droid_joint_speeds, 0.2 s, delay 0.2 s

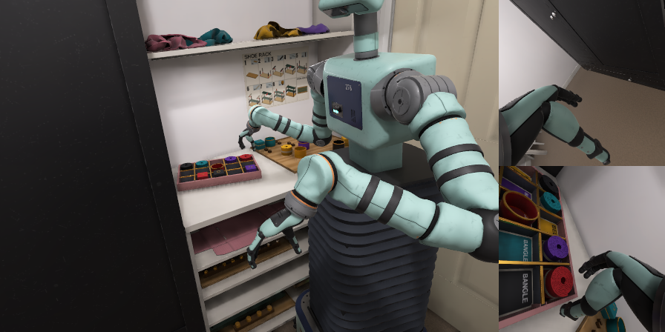R joints -10 22 31 123 38 -112 64, 278 -540 92, -14 -10 -99, 58 -81 1, 58, tips 12 4 105, 18 74 105, 3 74 105. L joints 10 55 -7 130 68 -98 68, 417 310 162, 0 0 -100, -100 0 0, 81, tips 13 10 103, 18 -89 104, 3 -90 105. Torso joints 269. Base. Camera 554 799 590, -18 -90 -40, -97 24 -9

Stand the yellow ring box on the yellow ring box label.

[-0.06, -0.20, 0.36, 0.03, -0.12, -0.16, 0.30, 0.27, 0.000, 0.000, 0.000, 0.000, 0.000, 0.000, 0.000, 0.000, 0.000, 0.00, 0.00, 0.00, 0.00, 0.00, 0.00, 0.00, 0.00, 0.000, 0.000, 0.000, 0.000, 0.000, 0.000, 0.000, 0.000, 0.000, 0.000, 0.000, 0.000, 0.00]
